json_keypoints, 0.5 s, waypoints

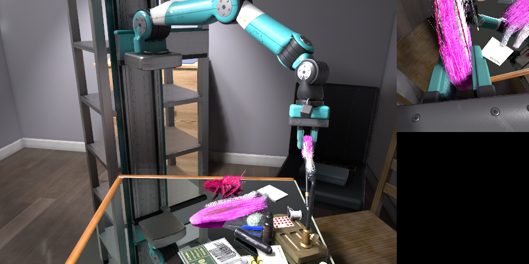R 847 36 214, 15 -15 -98, -71 -71 0, 20. Camera 1363 -652 547, -78 52 -34, 55 83 -1
{"arm": {"points": [828.5, 53.8, 331.2, 860.9, 49.6, 214.0, 832.8, 21.6, 213.9]}}

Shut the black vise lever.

{"arm": {"points": [827.6, 54.4, 343.4, 864.8, 56.7, 226.0, 825.5, 17.4, 225.9]}}
